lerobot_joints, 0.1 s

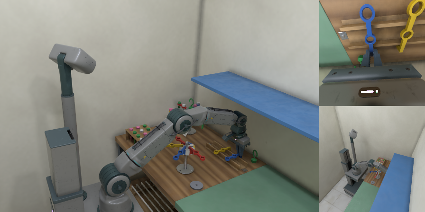R joints 1 49 1 57 0 60 -4, 773 0 51, 24 2 -97, -7 100 0, 9. Torso joints 376. Base. Camera -287 -1035 934, 43 81 -40, 89 -46 3
{"j1.pos": 0.8, "j2.pos": 49.0, "j3.pos": 1.0, "j4.pos": 56.8, "j5.pos": 0.3, "j6.pos": 60.2, "j7.pos": -4.2, "grip.pos": 8, "t1.pos": 376.4, "forward.pos": 0.0, "left.pos": 0.0, "turn_left.pos": 0.0}

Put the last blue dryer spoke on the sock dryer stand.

{"j1.pos": 0.3, "j2.pos": 46.3, "j3.pos": 0.6, "j4.pos": 57.5, "j5.pos": 0.2, "j6.pos": 62.3, "j7.pos": -2.9, "grip.pos": 0, "t1.pos": 376.5, "forward.pos": 0.0, "left.pos": 0.0, "turn_left.pos": 0.0}
